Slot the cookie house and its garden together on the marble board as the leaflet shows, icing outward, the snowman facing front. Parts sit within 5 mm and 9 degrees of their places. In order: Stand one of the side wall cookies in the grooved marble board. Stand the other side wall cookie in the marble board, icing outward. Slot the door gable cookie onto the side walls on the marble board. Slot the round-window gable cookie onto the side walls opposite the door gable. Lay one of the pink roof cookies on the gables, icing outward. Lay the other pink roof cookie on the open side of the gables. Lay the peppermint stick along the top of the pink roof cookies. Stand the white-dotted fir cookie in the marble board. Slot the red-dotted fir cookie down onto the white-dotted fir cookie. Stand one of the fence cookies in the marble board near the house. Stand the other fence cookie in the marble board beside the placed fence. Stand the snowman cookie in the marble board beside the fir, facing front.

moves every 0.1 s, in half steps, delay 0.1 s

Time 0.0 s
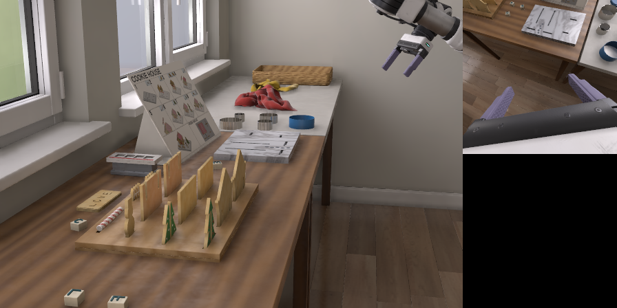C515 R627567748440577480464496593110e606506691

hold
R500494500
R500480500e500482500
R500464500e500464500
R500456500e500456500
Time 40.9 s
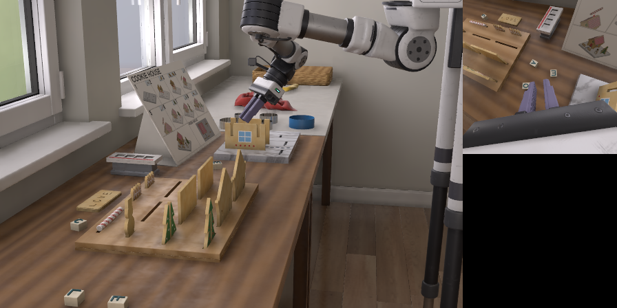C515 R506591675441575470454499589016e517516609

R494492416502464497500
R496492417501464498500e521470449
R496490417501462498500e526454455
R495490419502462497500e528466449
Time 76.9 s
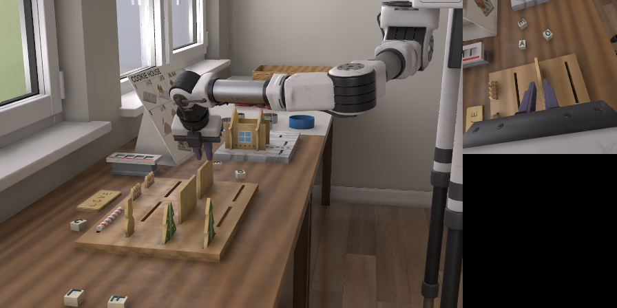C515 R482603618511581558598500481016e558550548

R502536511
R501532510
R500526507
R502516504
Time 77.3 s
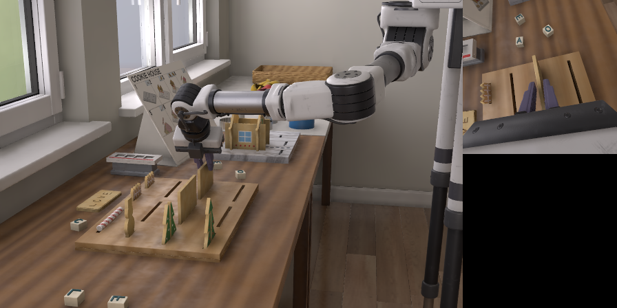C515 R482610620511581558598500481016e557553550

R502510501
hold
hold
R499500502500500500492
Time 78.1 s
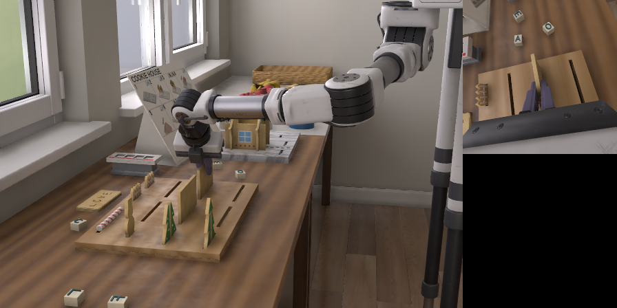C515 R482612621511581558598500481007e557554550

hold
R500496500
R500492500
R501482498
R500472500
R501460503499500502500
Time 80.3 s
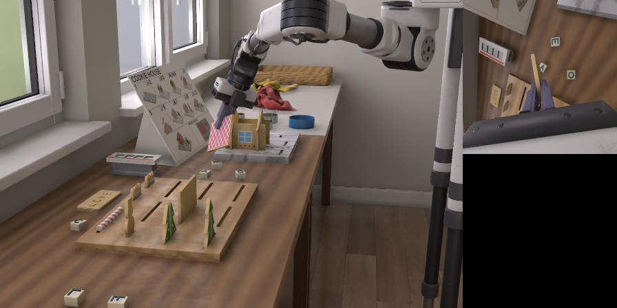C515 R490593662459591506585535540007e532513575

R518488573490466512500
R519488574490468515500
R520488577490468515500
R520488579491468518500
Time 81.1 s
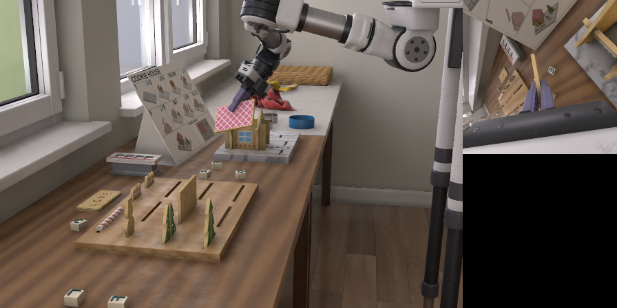C515 R498588696442576472546560565007e517512630

R525486594492478528500e528492653
R525488592490480527500e542490650
R523488591489482529500e555494644
R522500578490488522500e552510619
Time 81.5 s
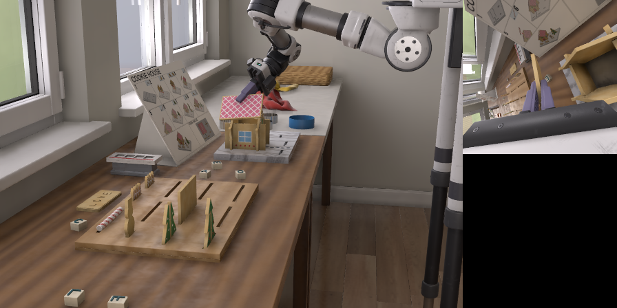C515 R503585716433561456522572566007e525512661

R516512560492492516500
R509522534494494510500
R505524518497498505500e518516535
R503520507e513498517
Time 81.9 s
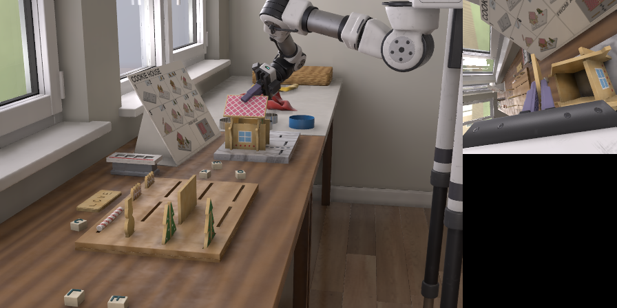C515 R506589725431552450513577563007e531516675

R501508503e510490511
Re506492506
hold
R500502500500500500500
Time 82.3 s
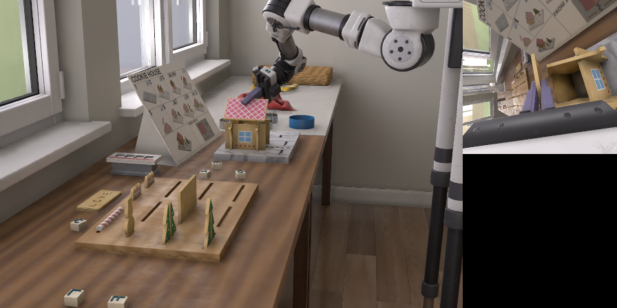C515 R506590725431552451513576563007e533515677

hold
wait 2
R501500498
R499502497
R499506497
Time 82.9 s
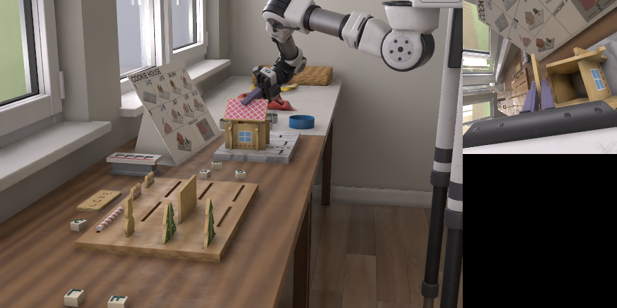C515 R506590725431552451513576563007e532515677

R499508497
R499510497
R499510497
R498510499
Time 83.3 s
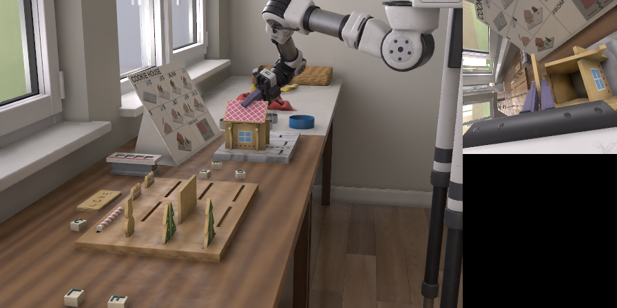C515 R506592724431552451513576563007e532516677

R500510500
R500510500
R500510500
R500510500
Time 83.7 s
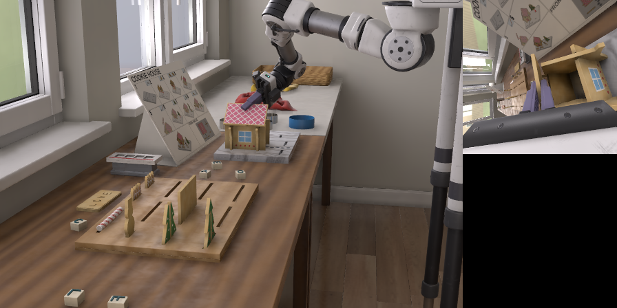C515 R505594724431552451513576563007e532518677

R500508500
R500506500
R500504500
R500504500
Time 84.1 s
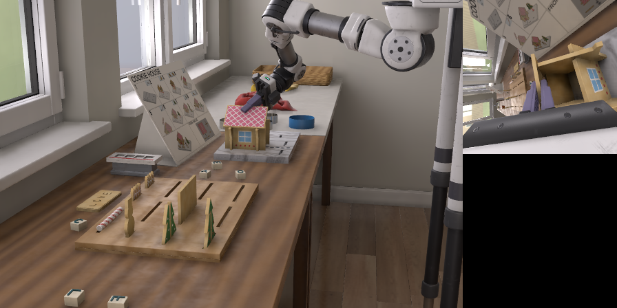C515 R505596724431552451513576563007e532519677

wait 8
R500500500500500500503
hold
hold
hold
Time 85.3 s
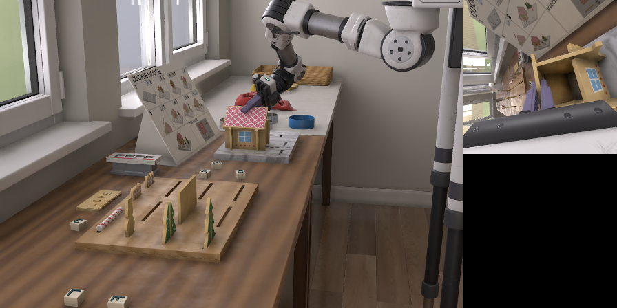C515 R505596724431552451513576563008e532519677

hold
hold
R500500500500500500506
hold
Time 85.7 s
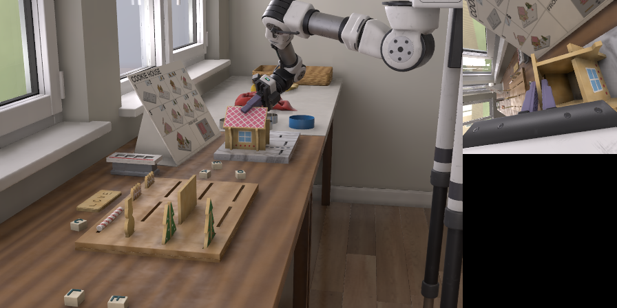C515 R505596724431552451513576563015e532519677

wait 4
R502496504
R505492508
R511484516
R517478522
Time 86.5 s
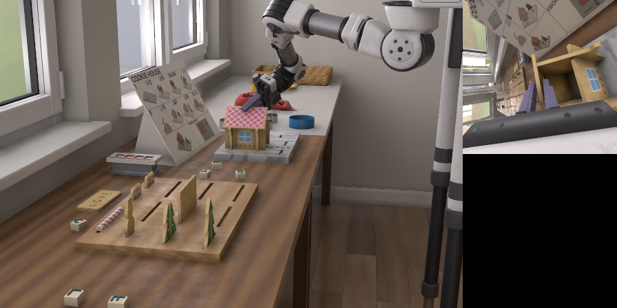C515 R506595725431552451513576563015e533518678

R518468523502498501500
R514460516503494499500
R497460493507488500500
R478468467511484502500
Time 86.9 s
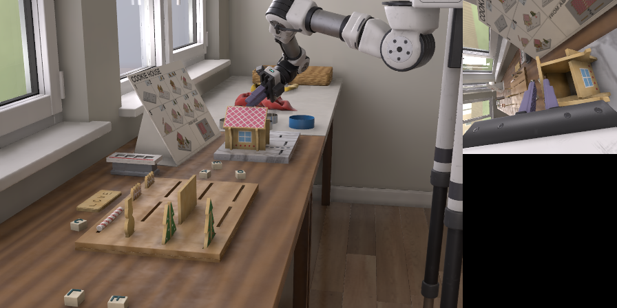C515 R509588729432553450511575565015e534515679

R462484438513478501500
R450496418518472502500
R445504408518470505500
R445508403517470506500
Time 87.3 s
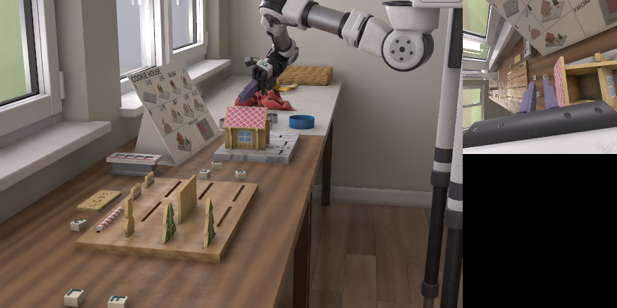C515 R500585715441558445497567574015e527511665

R448510403517468506500
R451512402519468507500
R454512402518468509500
R456512401517468511500
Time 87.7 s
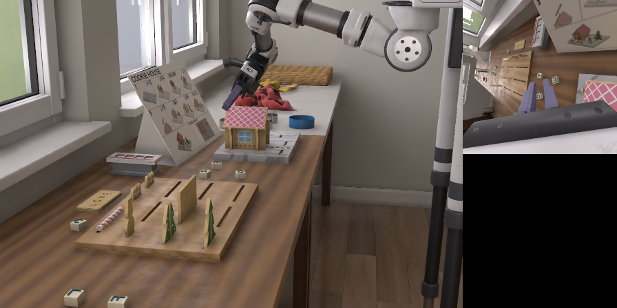C515 R490587694451563440476556579015e520508647

R461512401514468511500
R464512401513468513500
R469512400515468514500
R475512398515468514500
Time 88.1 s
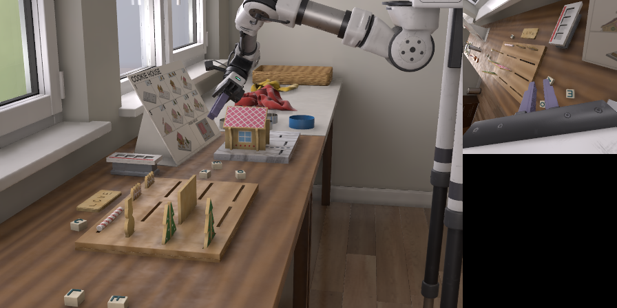C515 R482590673460566436453544576015e518507630

R479510399512468515500
R482512398509468515500
R487512397508468517500
R490510396508468517500
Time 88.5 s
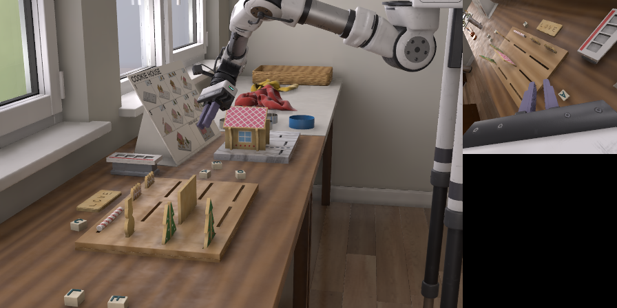C515 R477592651468567434431531565015e519506614

R496510395507468519500e510514417
R497510396507468519500e513520416
R500512396505468518500
R502510397503468518500
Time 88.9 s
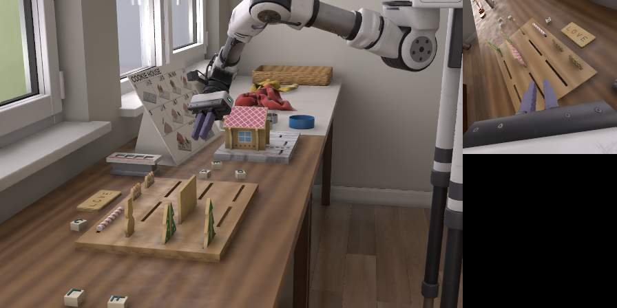C515 R477594631474567431416519551015e521507601

R505510396502468520500
R505514399501468517500
R505522411500474514500
R504528427500480512500e514530452
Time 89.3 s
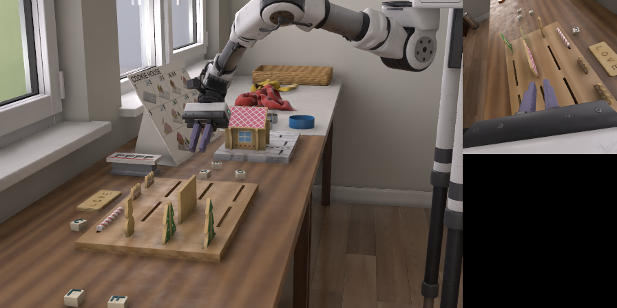C515 R478597607483565426404505526015e527508586

R502530449500488507500e510544454
R499528468500494504500
R498520485499498502500
R499510494
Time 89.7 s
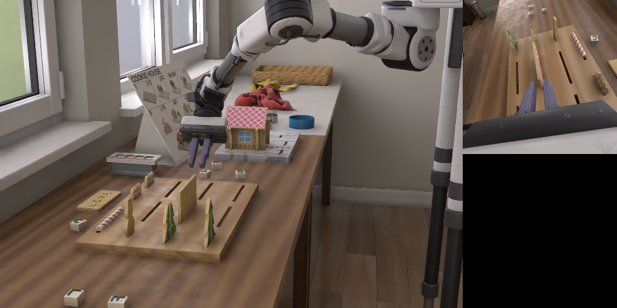C515 R478604597486565425402500519015e528515580

hold
hold
hold
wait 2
R501504498
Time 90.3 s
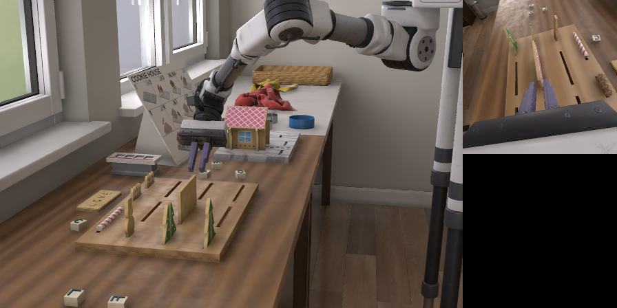C515 R478604596486564425402500519015e528515580

R500510496
R499520490
R497528486
R496534483
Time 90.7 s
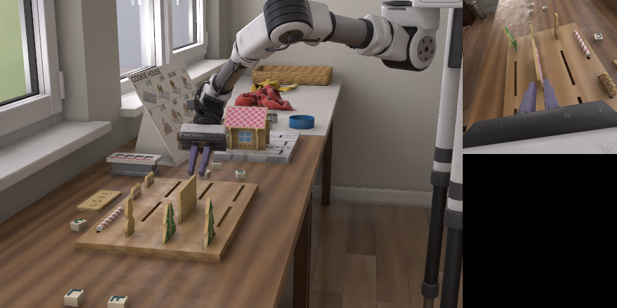C515 R478608595486564425402500519015e528517579

R496536483
R498534485501502498500
R499528487
R498520492
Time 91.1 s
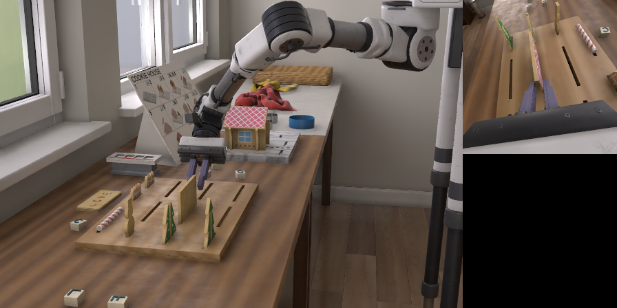C515 R477615591486565425402501520015e528521578

R500510496
R498504499
R500500500
hold
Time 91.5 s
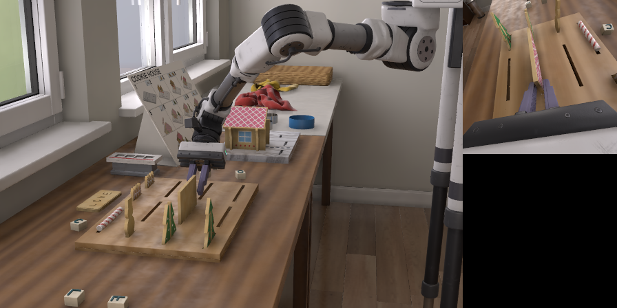C515 R477617591486565425402501520015e528522578

R500500500500500500492
hold
R500500500
hold
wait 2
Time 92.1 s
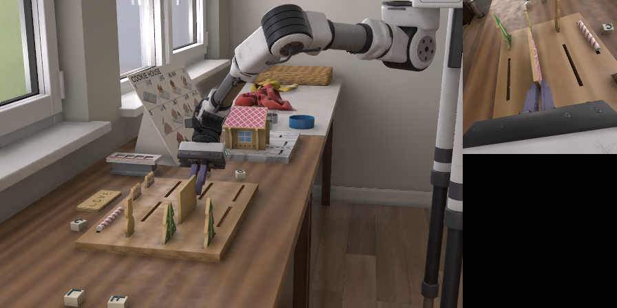C515 R477617591486565425402501520006e528522578

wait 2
R500496500
R500494500
R500486500
R500478500
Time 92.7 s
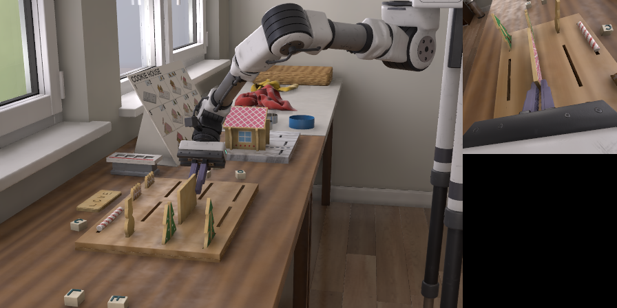C515 R477615591486565425402501520006e528521578

R500466500
R501454498
R501438498
R502430501
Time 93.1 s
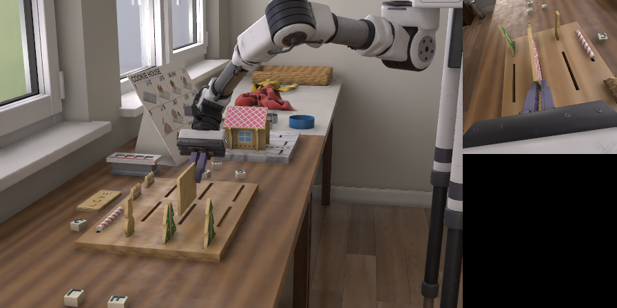C515 R477606591485565425402501520006e530515577

R500432500
R500440500500498500500
R500456500
R500472500
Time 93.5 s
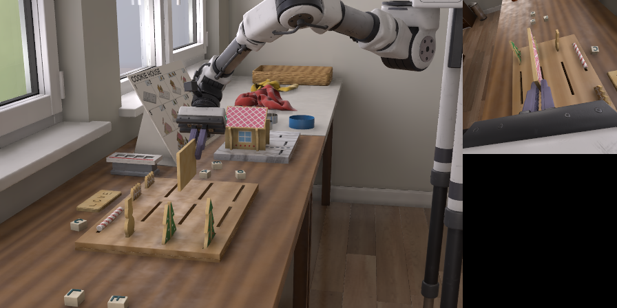C515 R477593591486565425402500519006e534507576

R500486500
hold
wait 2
B500501500
B500504500
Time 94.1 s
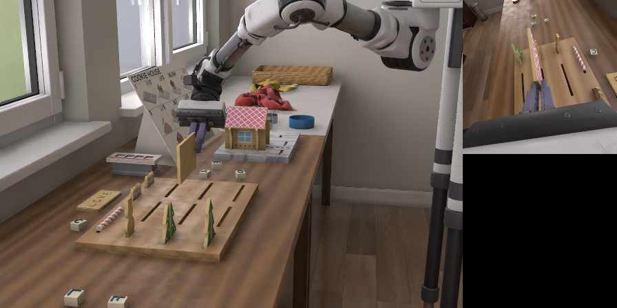C515 R477591591486565425402500519006e534505575

B501509500
B502514500
B502518500
B502522500
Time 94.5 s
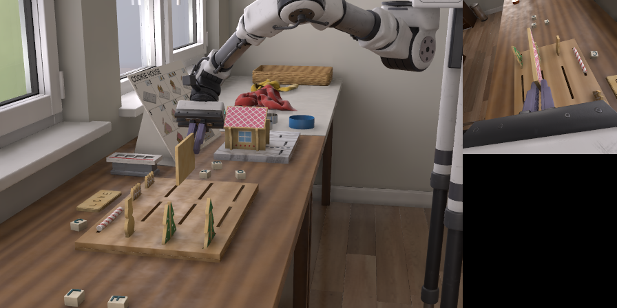C515 R476591587486565425402500519006e533505570

B502526500
B503530501
B503533501
B503536500
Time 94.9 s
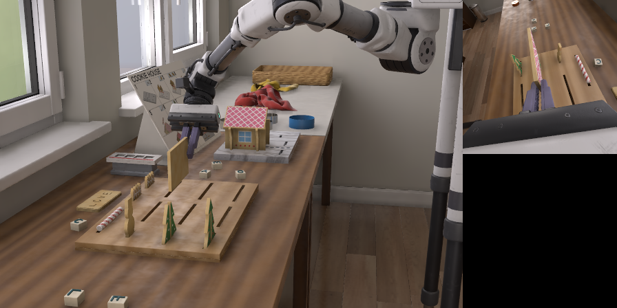C515 R472591575486565425402500519006e529505558

B504539500
B504541500
B504542501
B504543501
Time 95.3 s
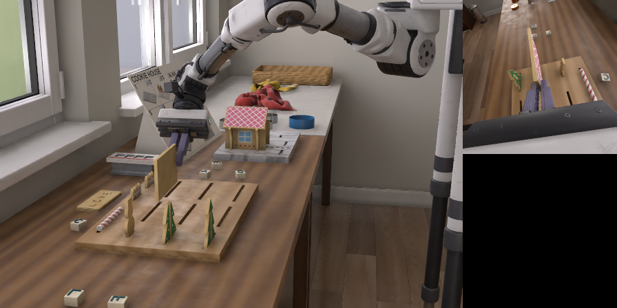C515 R467591559486565425402501519006e524505542

B504544501
B504545500
B504544500
B504543500
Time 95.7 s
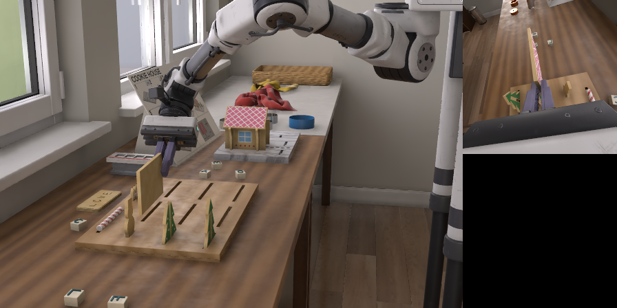C515 R462591540486565425402500519006e519505523

B504542500
B504540501
B504537501
B503535500
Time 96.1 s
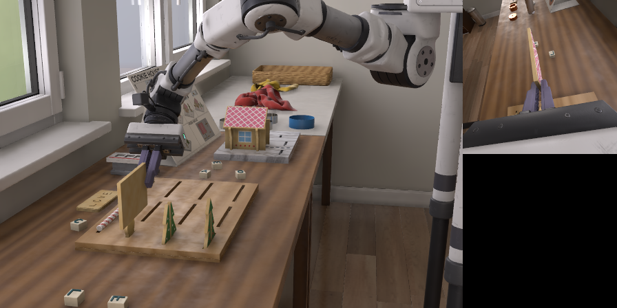C515 R457591525486565425402500518006e515505510

B503532500
B503528500
B502524501
B502521500
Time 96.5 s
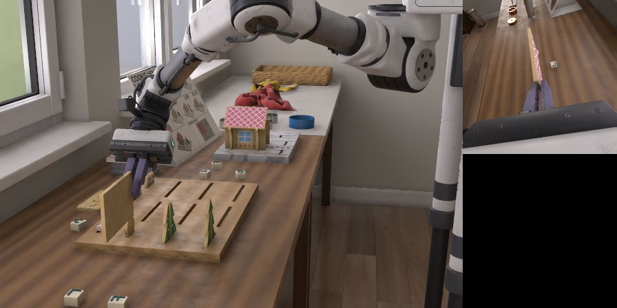C515 R453591510486565425402500518006e510505494

B502517500
B501512500
B500507500
hold
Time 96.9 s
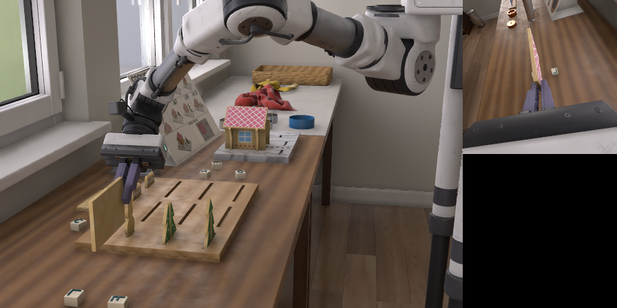C515 R451591504487565425402501518006e508506489

hold
hold
hold
hold
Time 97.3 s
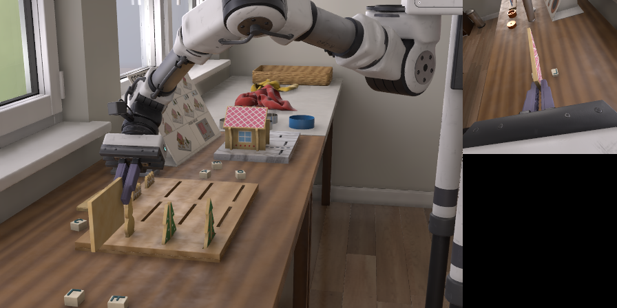C515 R451591504486565425402500518006e508505489

R500500512499502502500
R497498527501504503500
R495498549501510506500
R493496571502514508500
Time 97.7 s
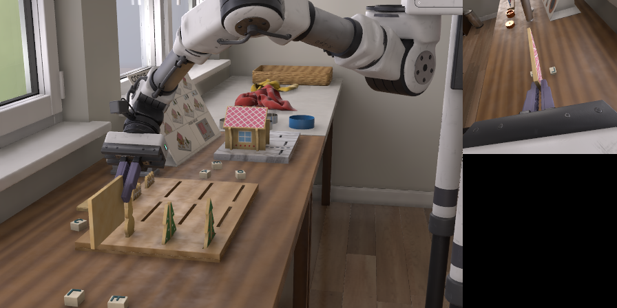C515 R451591509482565426402498522006e507506491

R492494594502518508500
R492494606504520509500
R493496612502520511500
R493496612504520512500
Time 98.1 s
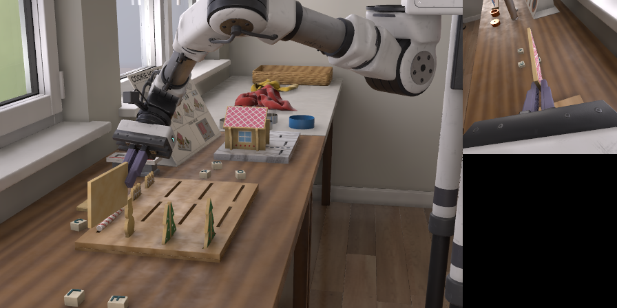C515 R449590531468565431407491535006e501507501

R493494614505522510500
R495494613505522510500
R497494612505522510500
R499494613505520510500
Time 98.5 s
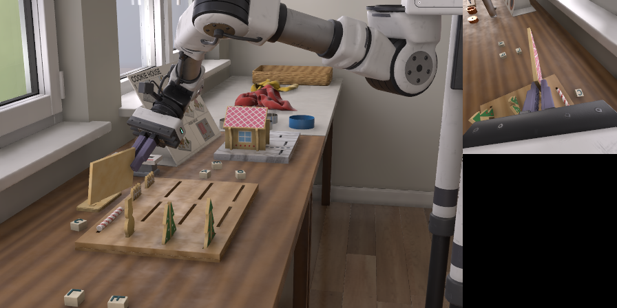C515 R448589555452564440415482549006e495508514

R501494614507520512500
R503494614508522510500
R506494613508522510500
R509494612508522510500
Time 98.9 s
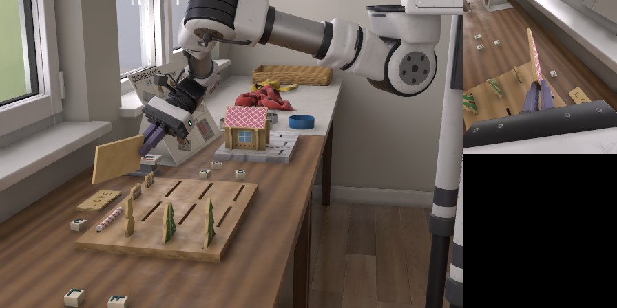C515 R448588579439563451425473560006e491511528

R513494613508522510500e494504569
R516494612509522508500e497500567
R519492612509522508500
R523494612509522508500
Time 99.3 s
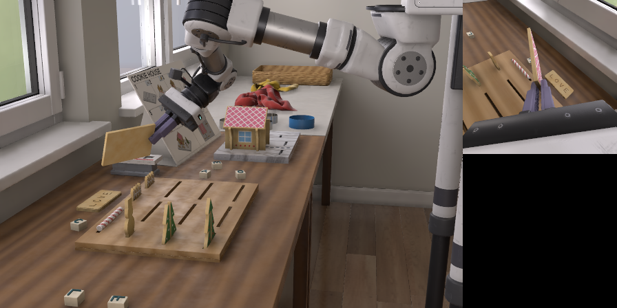C515 R451586604428561466437465569006e490512542

R526494612509522508500
R529494611509522508500
R533492609510522506500
R536492608510522506500
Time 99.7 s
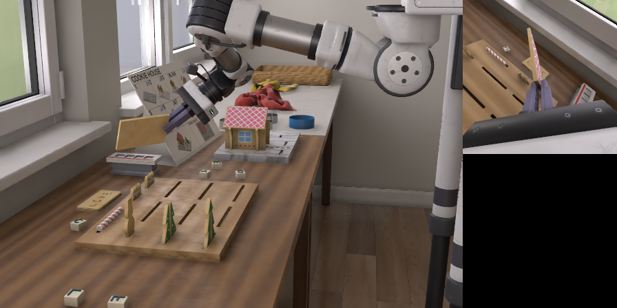C515 R457585628421558482451457576006e491515556

R540494608510522506500
R543494608510520506500e519504567
R547494606511520505500
R550492603511522505500
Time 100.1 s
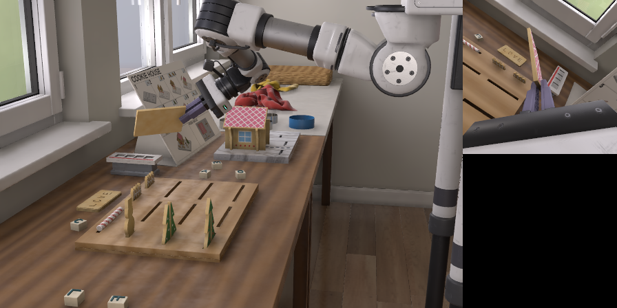C515 R466584651417556499465449578006e495517570

R551494602511522505500
R551494602511522505500
R555494599512520503500
R558492599512520503500e529510554
